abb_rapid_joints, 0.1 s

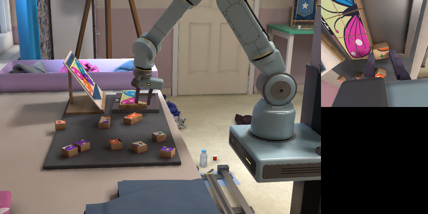R joints 5 27 -13 115 4 36 60, 521 -123 53, 15 -3 -99, -98 10 -15, 31. Torso joints 374. Camera 625 1346 482, -12 -95 -30, -99 12 1
MoveAbsJ [5.4,26.9,-12.6,114.8,3.6,35.7,59.8], vmax, fine, tool0;
g_MoveTo 31.0;
Set_torso [374.2];

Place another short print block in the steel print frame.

g_MoveTo 41.1;
